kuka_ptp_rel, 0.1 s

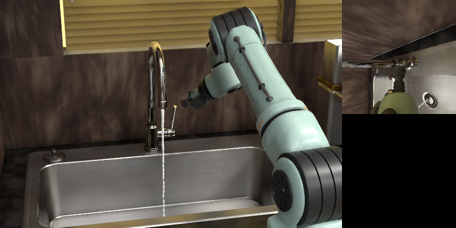R joints 84 60 -19 59 85 45 132, 305 -869 1031, 52 -63 -57, -80 -11 -59, 40. Camera 656 718 1595, -18 -92 -34, -98 19 -1

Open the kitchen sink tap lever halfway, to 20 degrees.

PTP_REL {A1 0.61, A2 -2.89, A3 0.19, A4 4.26, A5 0.41, A6 0.59, A7 -2.42}
